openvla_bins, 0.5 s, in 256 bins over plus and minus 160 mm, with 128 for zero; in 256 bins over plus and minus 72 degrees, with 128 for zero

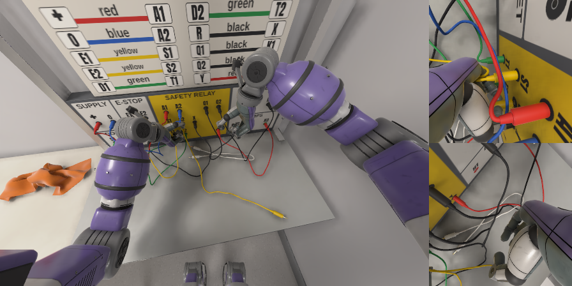R 30 -35 477, -70 56 43, 67 31 68, 11, tips 17 28 106, 17 65 108, 7 44 74, -10 40 66. L -122 -63 584, 67 -44 60, 22 -65 -73, 0, tips 13 -36 106, 18 -56 110, 6 -46 63, -10 -44 56. Base. Head 0 52. Camera 1362, 0 -62 -79

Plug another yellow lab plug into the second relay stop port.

128 128 128 128 128 128 31 128 128 128 128 128 128 128 128 128 128 128 128 127 127 129 128 128 128 0 128 128 128 128 128 128 128 128 128 128 128 128 128 128 128 128 128
